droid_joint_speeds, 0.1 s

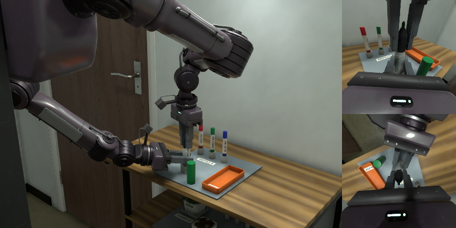R joints 54 30 -75 77 -77 -29 156, 482 -146 110, 0 0 -100, 45 89 0, 21. L joints 16 1 -68 46 17 22 -155, 486 -150 57, 67 -72 -17, -73 -68 -1, 23. Torso joints 945. Base. Camera -541 -726 639, 80 50 -34, 52 -85 -1

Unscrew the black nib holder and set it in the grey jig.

[0.10, 0.04, -0.13, 0.03, 0.01, 0.13, -0.94, 1.00, 0.00, 0.00, 0.00, 0.00, 0.00, 0.00, 0.00, 1.00, 0.000, 0.000, 0.000, 0.00]
